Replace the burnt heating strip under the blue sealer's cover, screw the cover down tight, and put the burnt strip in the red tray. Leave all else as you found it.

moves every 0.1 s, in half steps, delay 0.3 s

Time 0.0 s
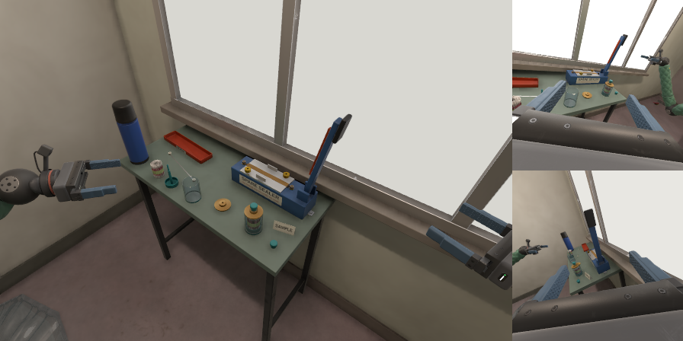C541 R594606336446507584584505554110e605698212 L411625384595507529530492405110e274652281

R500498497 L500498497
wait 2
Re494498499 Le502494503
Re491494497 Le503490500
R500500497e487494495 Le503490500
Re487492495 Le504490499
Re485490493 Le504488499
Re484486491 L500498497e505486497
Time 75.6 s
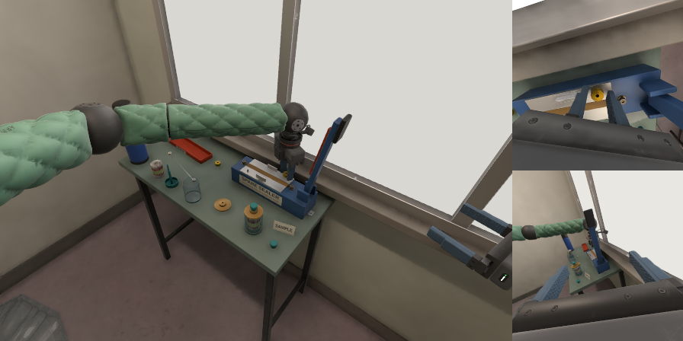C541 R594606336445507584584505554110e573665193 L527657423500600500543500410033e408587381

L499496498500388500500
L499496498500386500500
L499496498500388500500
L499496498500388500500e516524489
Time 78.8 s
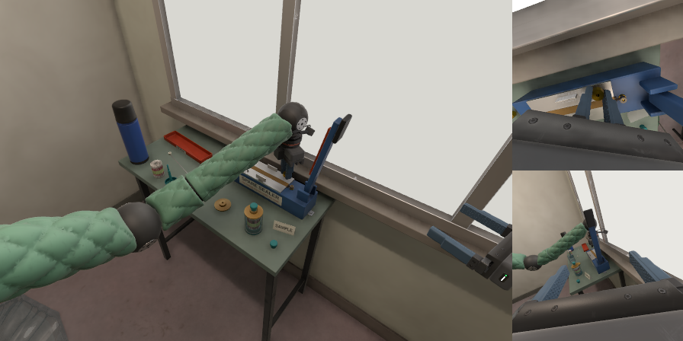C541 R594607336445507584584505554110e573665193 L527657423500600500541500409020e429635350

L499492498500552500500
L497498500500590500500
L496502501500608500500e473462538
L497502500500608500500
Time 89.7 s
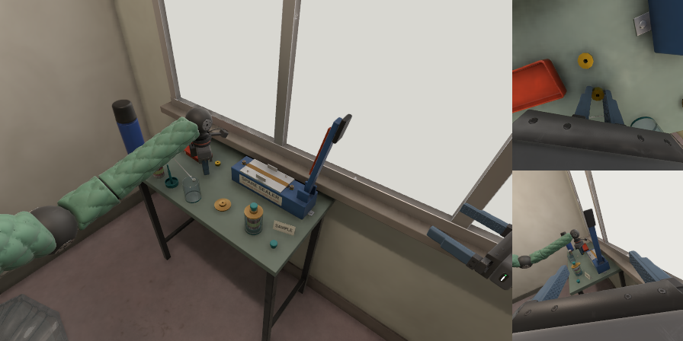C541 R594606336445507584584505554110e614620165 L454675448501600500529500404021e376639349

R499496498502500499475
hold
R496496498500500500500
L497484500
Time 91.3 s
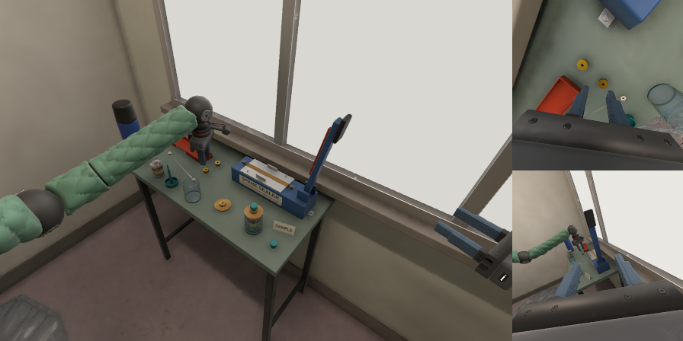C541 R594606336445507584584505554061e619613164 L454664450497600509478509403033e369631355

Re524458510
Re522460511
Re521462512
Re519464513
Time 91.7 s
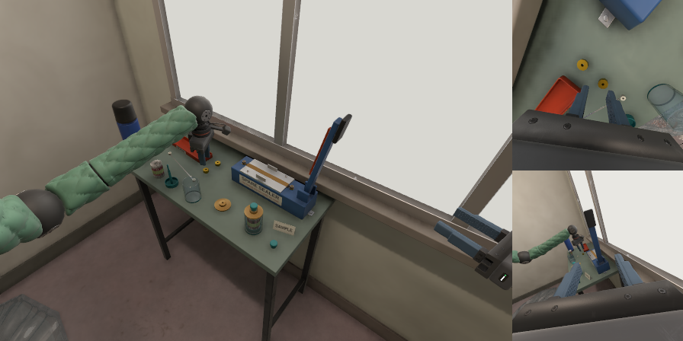C541 R594606336445507584584505554061e624602163 L454664450498600509478509403033e369631355

Re519464513
Re517466515
Re517468515
Re516468516
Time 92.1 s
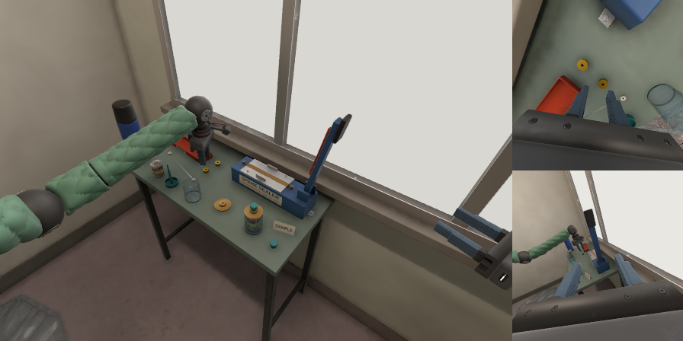C541 R594606336445507584584505554061e628593164 L454664450498600509479509403033e369631355

Re515470514
Re515468514 L497496500
Re514470517
Re511476516
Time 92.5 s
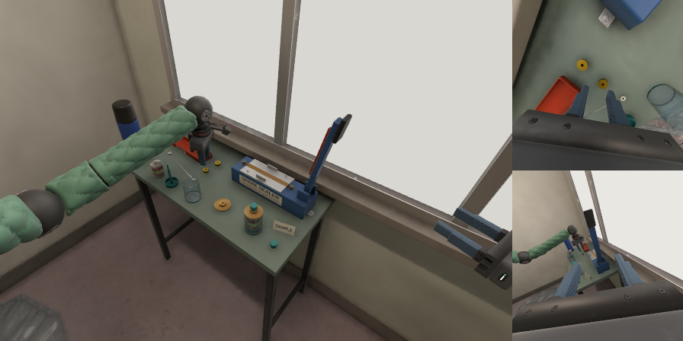C541 R594606336445507584584505554061e632584165 L454664450498600509479509403033e369631355

Re510478515
Re511474516
Re511472516
Re509480516
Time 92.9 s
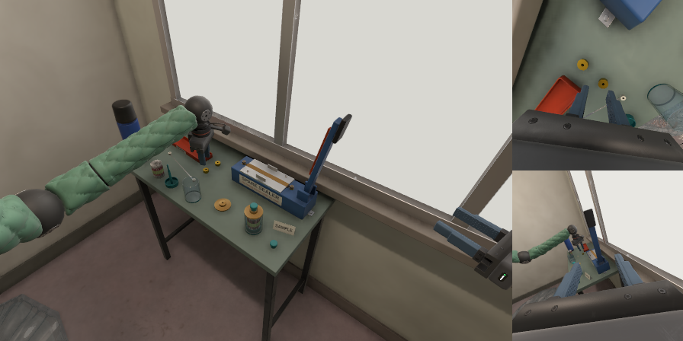C541 R594606336445507583584505554061e634577167 L454663450498600509479509403033e369631355

Re507484514
Re507484514
R498496494e506486513
Re505488511
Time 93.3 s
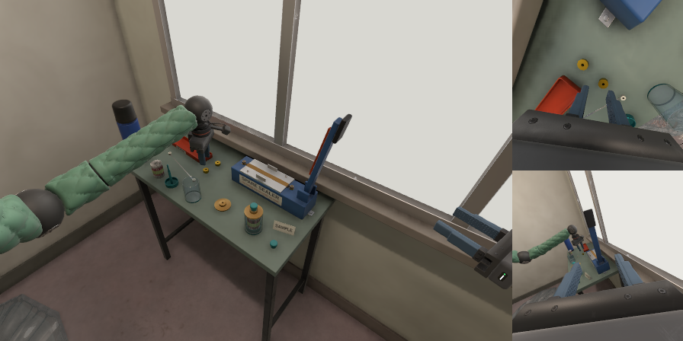C541 R594606336445507584584505554061e637570169 L454663450498600509479509403033e369631355

Re505492514
R487498499499504498500 L498494501502522503500
R469504507496508498500 L496488505510560510500
R442512518494516495500 L497482509513588515500
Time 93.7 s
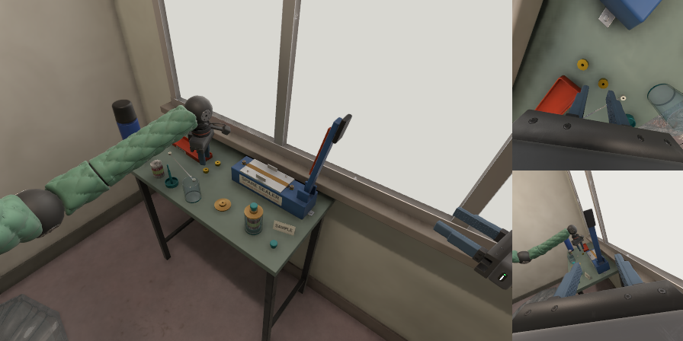C541 R594606336445507584584505554061e638564170 L454663450498600509479509403033e369631355

R417518528491524494500 L497482509512596521500
R401522537488530494500 L497482509512596524500e475450527
R396524540487532492500e490604566 L498482511511596526500e476448529
R399524544485530493500e484614582 L496482512509594530500e481452525
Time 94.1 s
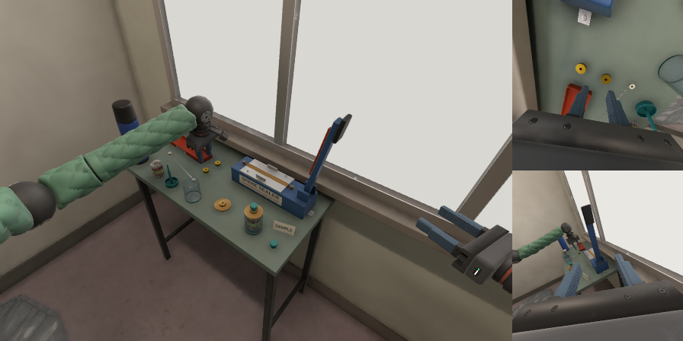C541 R586609340453511588588505547061e638568172 L454661451495598518436511424033e364626357

R401526547487530495500e471630595 L498484511507590531500e487456524
R408524550487528495500e458636605 L500482510507586531500e490456521
R415524549485528496500 L497482509507582534500e492458520
R419524549486528498500e442620623 L499484508505578535500e495460521
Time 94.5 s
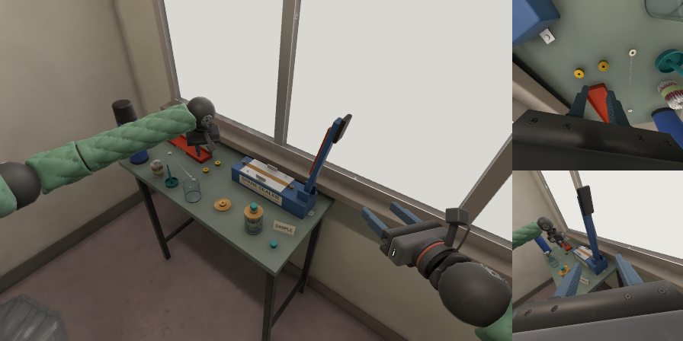C541 R567614348472520594596504528061e635591183 L454659453491595529403498477033e357616362

R422524556486528498500e433610632 L497484509505576538500
R427522560486526498500e419606632 L499484508505576538500
R431522565487526499500e408598630 L499482508504574541500
R431524570486528500500 L497482509503574547500
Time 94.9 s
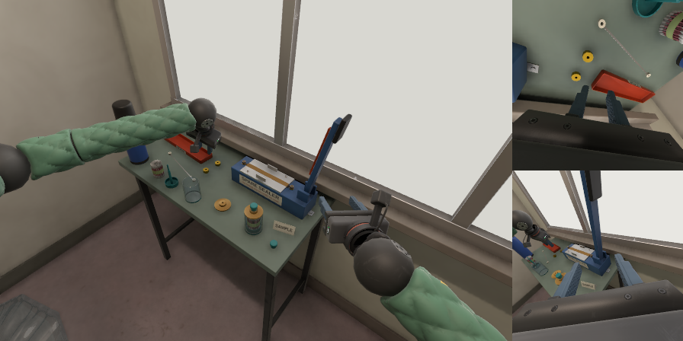C541 R546620361495532595600503504061e625618206 L454655456488590541415469543033e353606366

R435524575486530500500 L500482510503576549500
R437526581486530500500 L500482510502580555500
R441526587485530503500 L500480510501578558500
R443526593486532505500e373536630 L501478512501578560500
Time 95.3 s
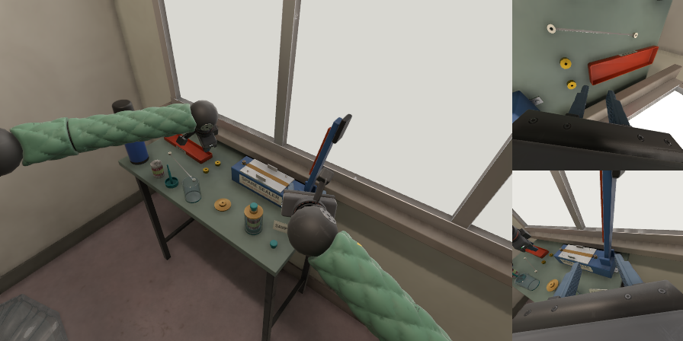C541 R531626377514541590599502484061e606639234 L454652459485585551464447577033e351596370

R449528591486532505500 L500482510500574563500
R452534592486530505500 L502480510500574566500e520452522
R457540593486532505500 L504478509498572570500e523446523
R461548588486532507500 L501478509498568570500e521450520
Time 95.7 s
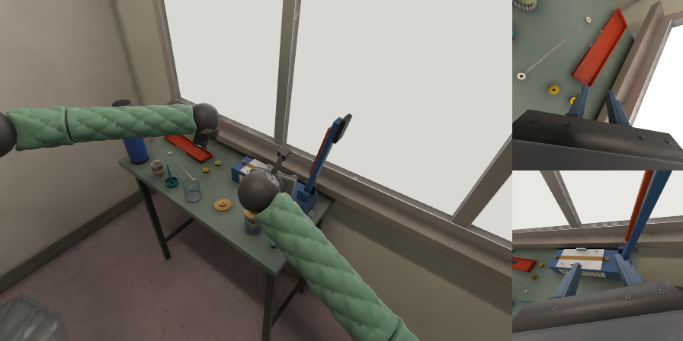C541 R518632397533551580592501461061e581650262 L453649462483577561535447577033e350587373

R469554571490524507500 L502482506497558563500e521460517
R479562546495512503500 L502484506499546552500
R493558522 L502488503500528534500
R503546505 L502492499499510513500
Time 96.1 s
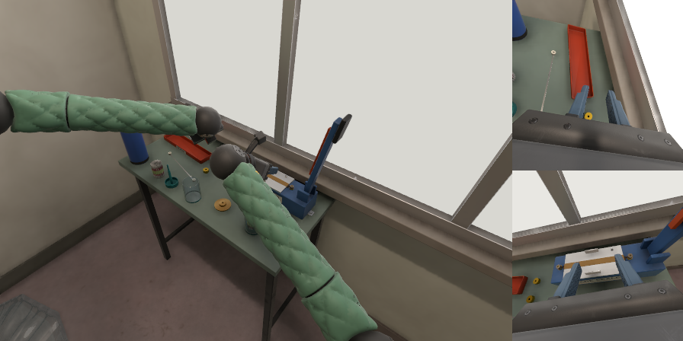C541 R508642417547560565581500441061e556650283 L453646464480568570588481544033e352575377

R504534499501500502500 L500496497500502503500
R503522498
R500512497
L500496497
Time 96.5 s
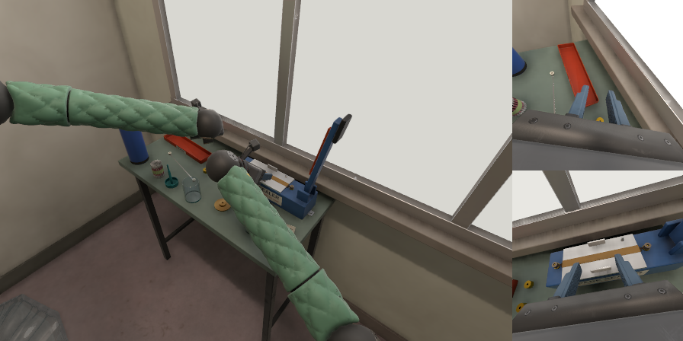C541 R506654421548562562579500439061e549651287 L454645465479564574596500528033e354569379

hold
hold
hold
hold
hold
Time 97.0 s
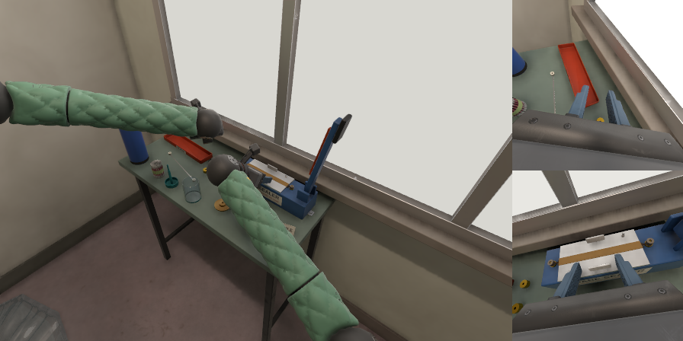C541 R506656421548562562579500439061e549652285 L453645465479564574596500528033e354569379

R502494496 L505496497
hold
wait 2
R500496497500500500460
R500496497500500500460
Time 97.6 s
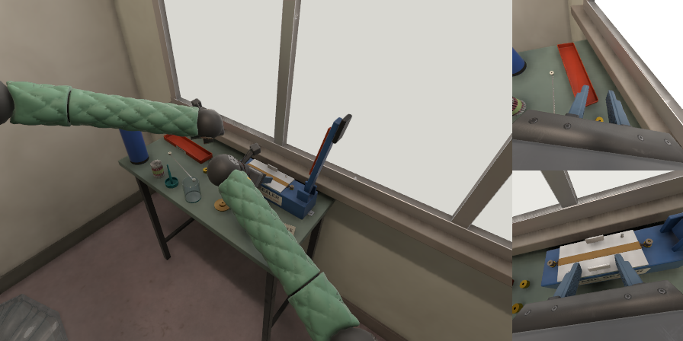C541 R507656421548562562579500439061e549652285 L454645465479564574596500528033e354570379

R500496497500500500460
R502496499500500500460
R502496499500500500461
hold
hold
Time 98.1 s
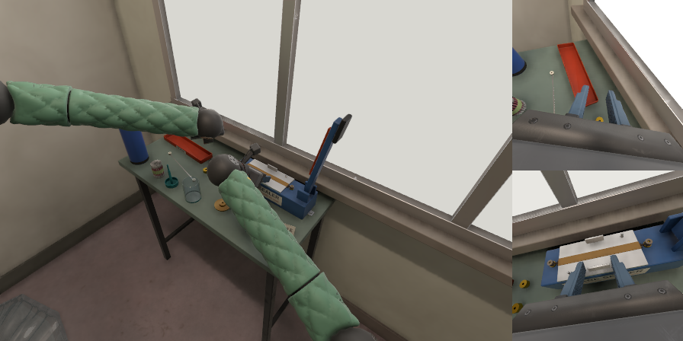C541 R507656421548562562579500439039e549652285 L454645465479564574596500528033e354570379

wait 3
R500486497 L500496497500500500492
R500476497
R500466497
R500458493
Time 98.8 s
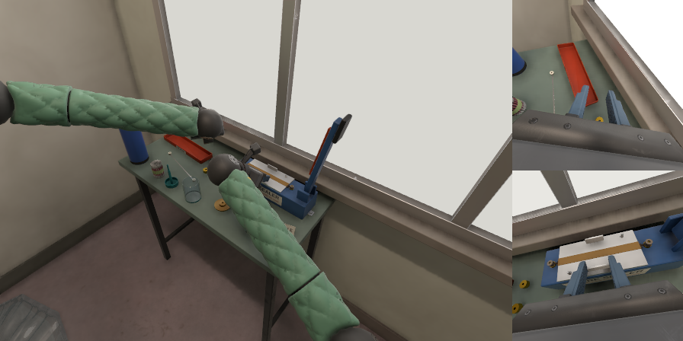C541 R507656421548562562579500439039e549652285 L454645465479564574596500528033e354570379

R493450473500498500500
R488448448502496499500 L505496497
R482458418502494499500e512516468 L520496486500496500500
R482470398500492500500 L536498475500492500500
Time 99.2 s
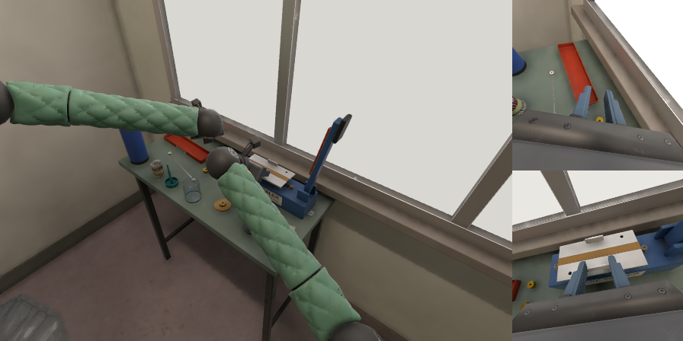C541 R507650421548562562579500439039e550651287 L454645465479564574596500528025e354570379

R487480387500492500500 L561502462500486500500
R499486386500492500500 L576508452497482500500
R510492386500490500500 L587510447497480500500
R523494389500490500500e551518423 L584510449497480500500e601528512
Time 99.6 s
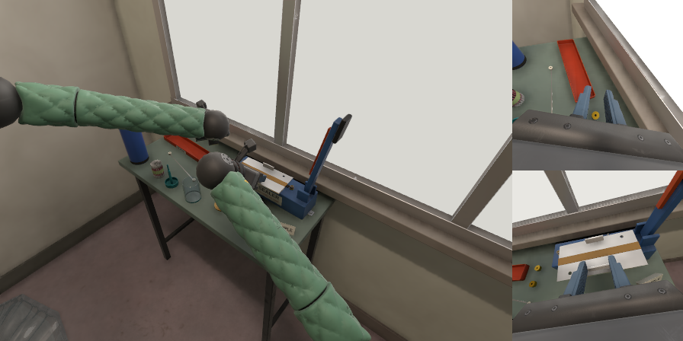C541 R503641405545562564582500442039e554654280 L458645463477564573595500530025e358570380

R535494393500492500500e555514418 L584516446499480498500e606530509
R541494401500492500500e559506420 L578522448499480498500
R536496419499492498500e554498431 L565532457497482500500
R526498446 L542534473498486501500
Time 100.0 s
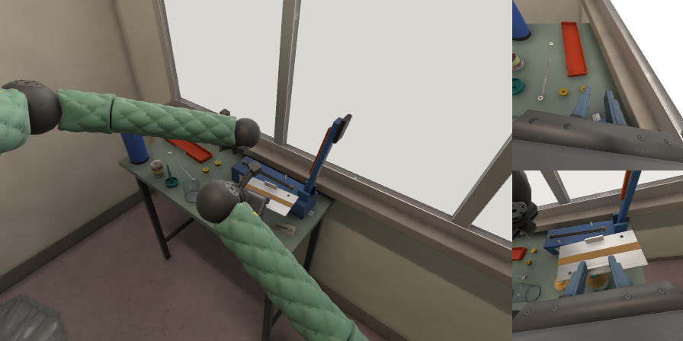C541 R505639378540562568586500449039e564658264 L477648451466566567589500545025e376576383

R513498474 L520528486500492500500
R503498491502500499500 L505520494
L497508500
hold
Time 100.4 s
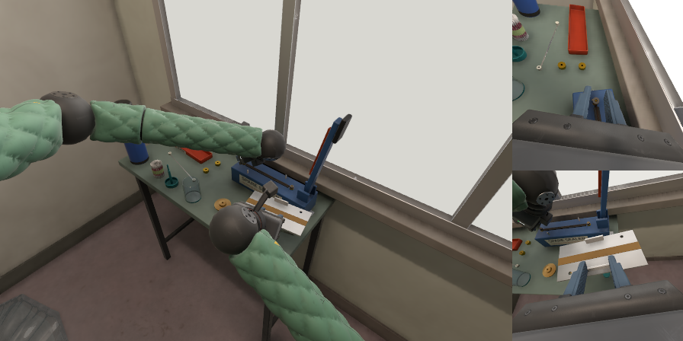C541 R512639363537562569588500453039e575659250 L490655444458567562583500556025e393582383

hold
L499494498
hold
hold
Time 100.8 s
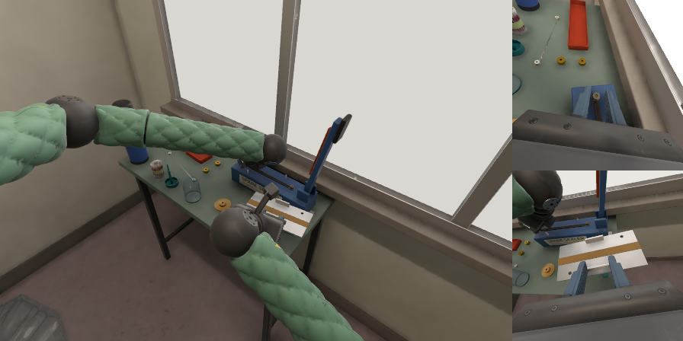C541 R513639363537561570588500453039e576658248 L490657443458567561583500556025e395584383

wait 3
R499498498 L497498500
R497498500
hold
R499496498 L499496498
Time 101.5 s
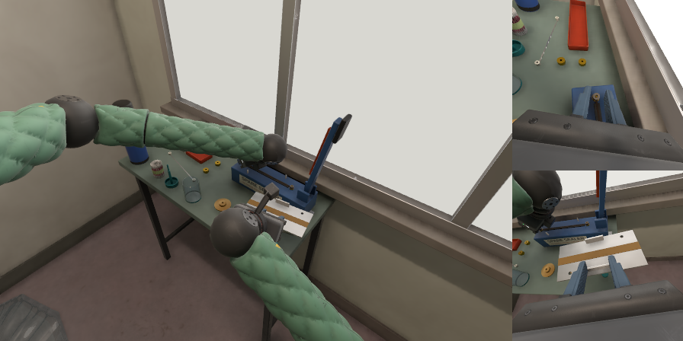C541 R513639363537561570588500453039e576658248 L490657443458567561583500556025e394584383

hold
L499496498500500500475
hold
hold
hold
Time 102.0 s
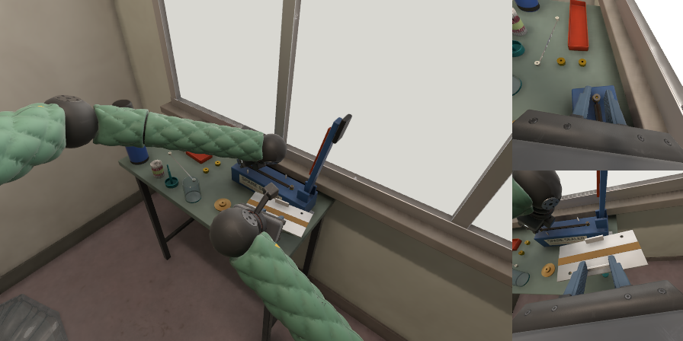C541 R512639363537561570588500453039e575659248 L489657444458567561583500556025e394584383

hold
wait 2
L500490497
L500484497
L499478498
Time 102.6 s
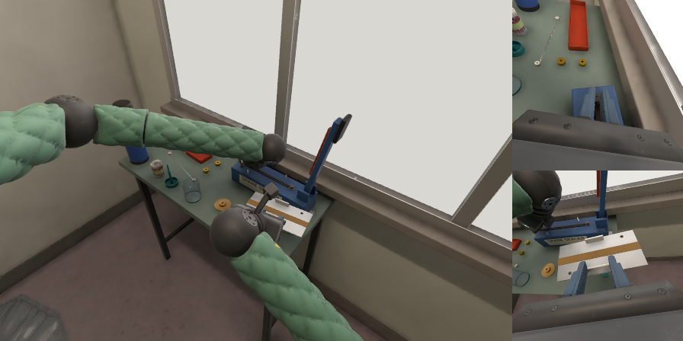C541 R512639363537561570588500453039e575659248 L489657444458567561583500556011e394584383

L494472499
L475460503
L450454505
L419468510500502500500
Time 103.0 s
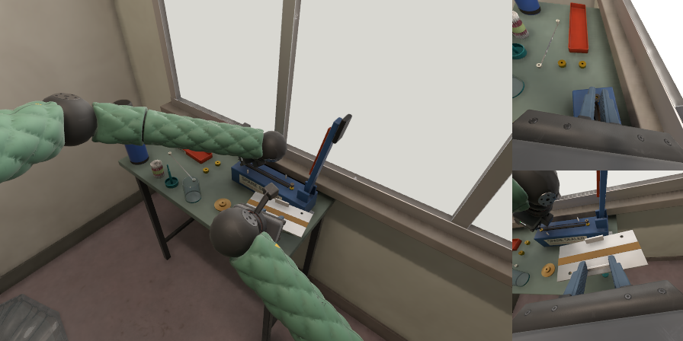C541 R512639363537561570588500453039e575659248 L489654444458567561583500556011e394583383

L397486516
L387500523500502500500e410488490
L389508529500502500500e415490486
L395512534500502500500e425496484
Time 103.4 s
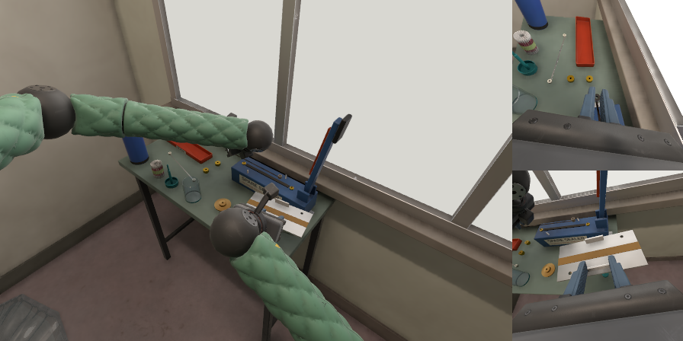C541 R512639363537561570588500453039e575658248 L476647446459567562583500555011e383579383

L396516540500502500500e431498482
L404518547500502500500e444502483
L405518556500502500500e453500484
L414518565500504500500
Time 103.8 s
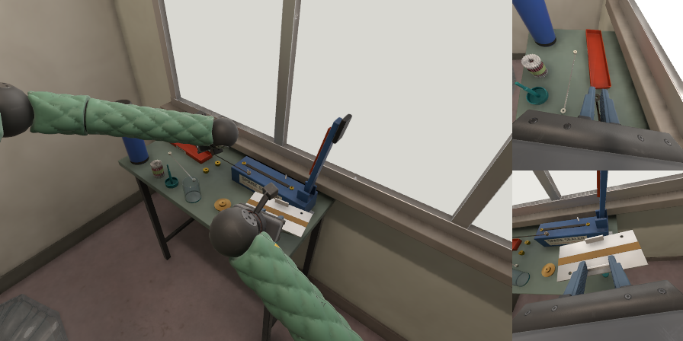C541 R512639363537561570588500453039e576659248 L453650453460567562584500554011e362576380

L422516574
L429518581
L434516587502502499500
L440518593502504499500e519508506
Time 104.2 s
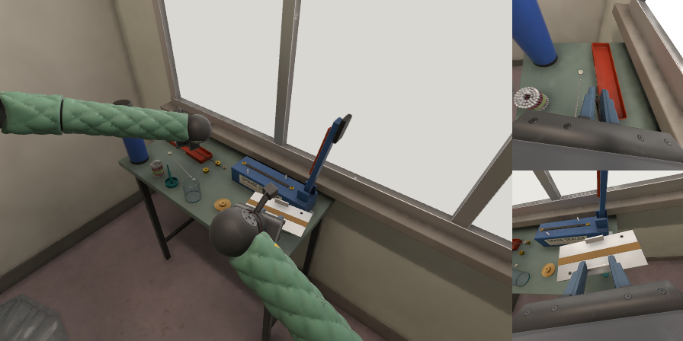C541 R512639363537561570588500453039e576658248 L433655466461567563585500552011e349574376

L447518595
L454518595501504502500
L460520586
L471520567
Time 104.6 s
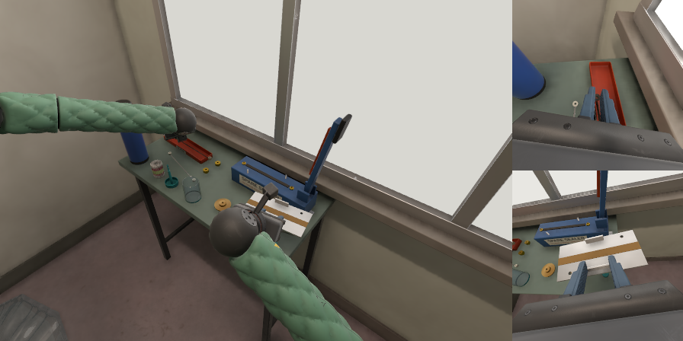C541 R512639363537561570588500453039e576659248 L418660486463567564586500551011e347575375

L483516541502502499500
L493508517
hold
hold
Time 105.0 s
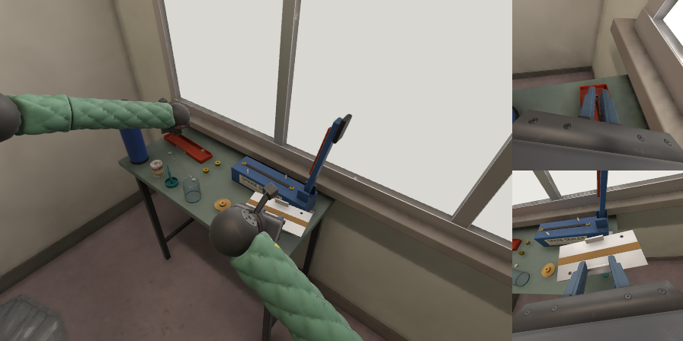C541 R512639363537561570588500453039e576659248 L410665503463567564587500550011e355578377

hold
hold
hold
hold
L503494498
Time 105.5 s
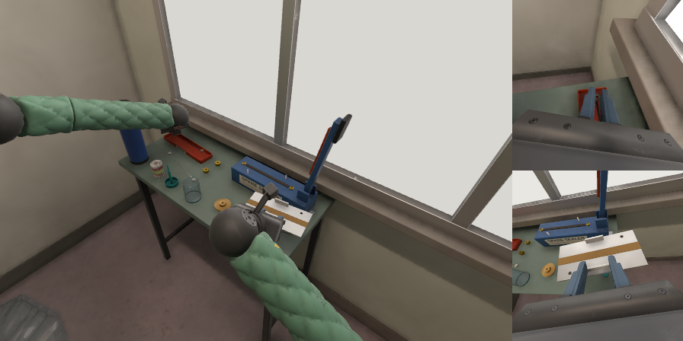C541 R512639363537561570588500453039e576659248 L410666505464567565587500549011e356579377

L505494497
hold
hold
hold
L500516497
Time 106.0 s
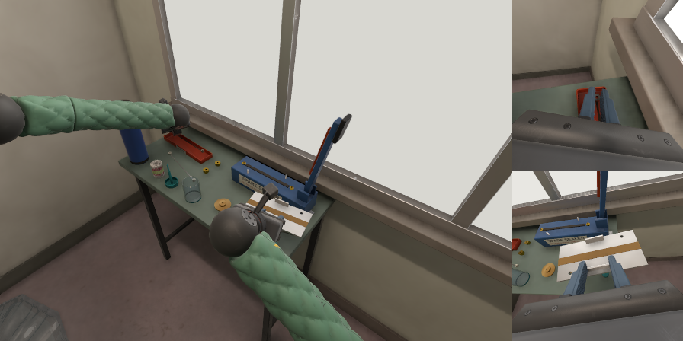C541 R512639363537561570588500453039e576659248 L410666505464567565587500549011e356579378

L500536497
L500534497
L500520497
L500506497
hold
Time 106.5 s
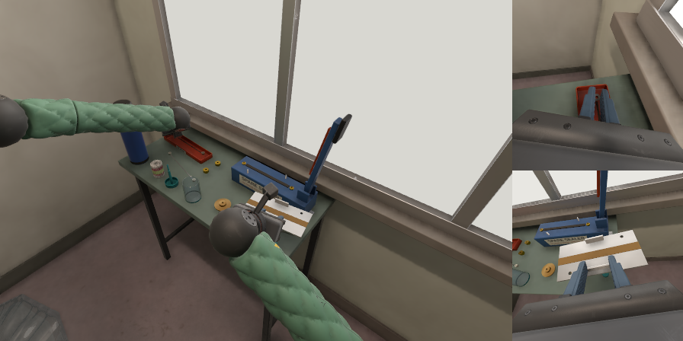C541 R512639363537561570588500453039e576659248 L410670505464567565587500549011e358581378

hold
hold
L500496497500500500510
L500496497500500500508
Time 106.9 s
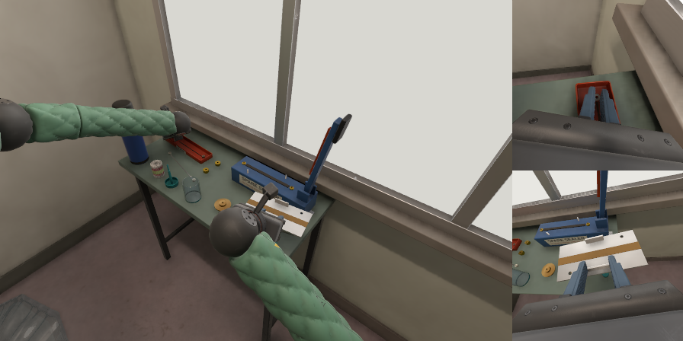C541 R512639363537561570588500453039e576659248 L410673505464567565587500549011e359583377

hold
hold
L502492499
L502478499
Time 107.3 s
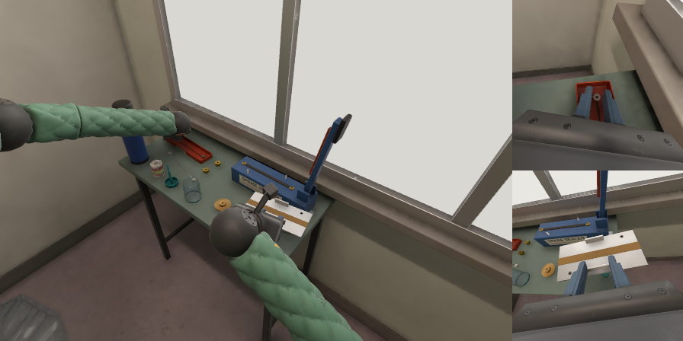C541 R512639363537561570588500453039e576659248 L410673505464567565587500549021e359583377

L501460494e506486505
L502450479496508498500
L505452458489518495500
L504470432483530493500
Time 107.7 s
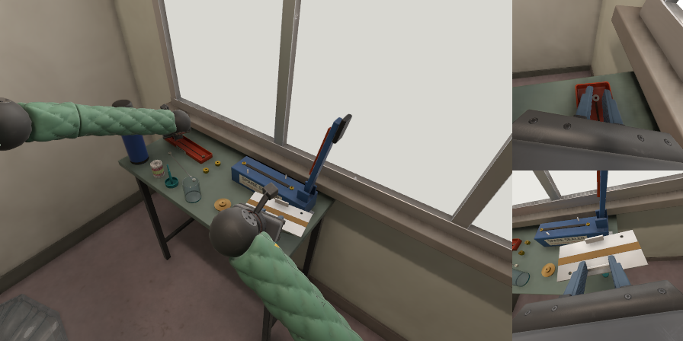C541 R512639363537561570588500453039e576659248 L410671505464567565587500549019e358583377

L507486412480540492500
L509502404475544493500
L509510408477542494500e440484473
L508516431482530495500
